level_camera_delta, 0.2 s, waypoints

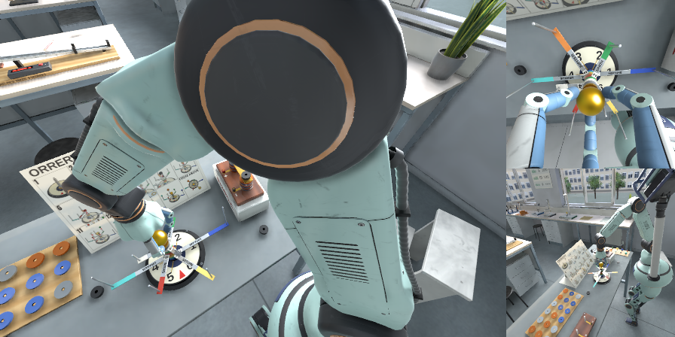R -239 527 200, 0 100 0, 100 0 -4, 40, tips 0 -28 146, 24 14 146, -24 13 147. Base. Camera 1541, 0 78 63, 100 0 0

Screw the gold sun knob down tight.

R500500500500500500506t500496500i503501500m497502500
